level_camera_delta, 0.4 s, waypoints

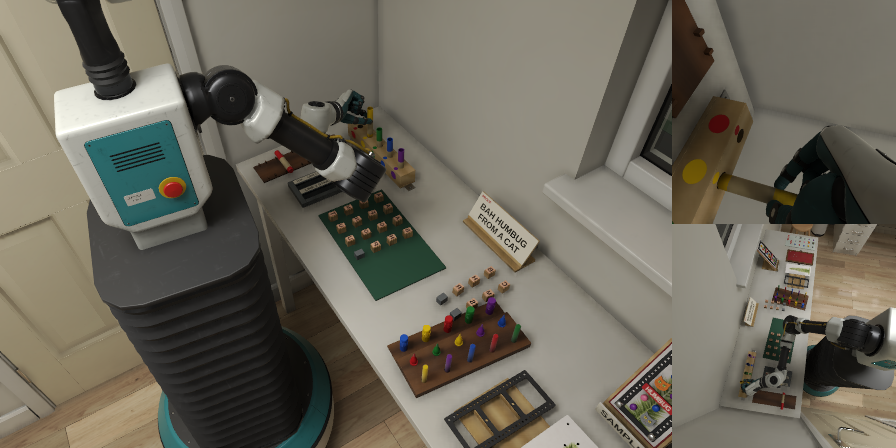R 25 976 1308, 83 53 17, -17 -5 98, 3, tips 15 32 124, 16 57 125, 7 44 65, -9 41 57, -21 39 54. Base. Camera 1850, -5 74 67, 100 7 0

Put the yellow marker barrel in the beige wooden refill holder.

R500527500500500500497t501510497i502489496m500500500r500500499l500501500 B500500500
